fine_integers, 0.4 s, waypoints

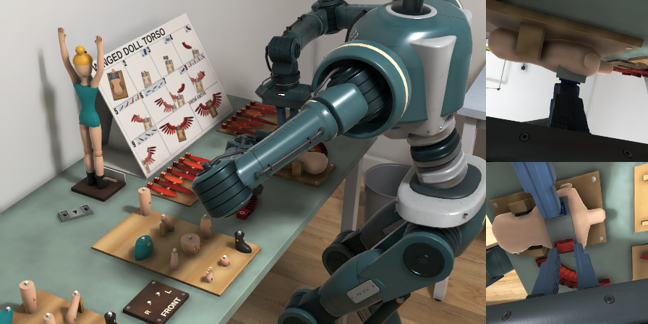R 301 -36 83, -10 0 -99, 99 -1 -10, 19. L 297 27 76, -1 -94 -33, 100 -1 0, 0. Base. Camera -338 1396 909, 41 -76 -50, -88 -47 1
30140,-3645,8294,-21843,-21544,1095,1924,29685,2691,7593,14612,14466,-10406,0,0,0,0

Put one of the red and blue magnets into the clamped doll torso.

29674,-5761,8565,-22292,-22205,360,1657,29667,2904,8348,14644,14516,-10398,86,-17,16,1
